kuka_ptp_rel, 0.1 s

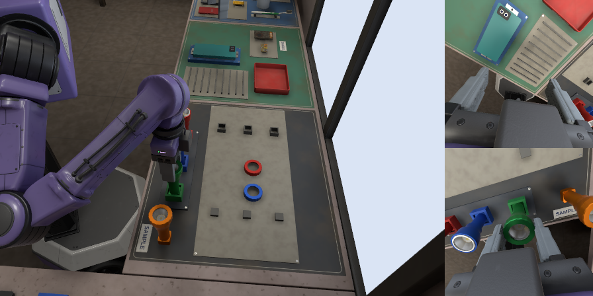R joints 148 127 44 138 5 156 162, 300 -408 121, 0 0 -100, -48 -88 0, 48. L joints 137 -3 25 70 8 -83 50, 581 82 230, 0 0 -100, 0 -100 0, 94. Torso joints 683. Base. Camera 224 -873 722, 26 60 -75, 94 -35 4

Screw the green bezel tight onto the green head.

R: PTP_REL {A1 -0.69, A2 -0.45, A3 0.41, A4 -0.01, A5 1.70, A6 -1.49, A7 -3.94}
R: GRIP(42.0)
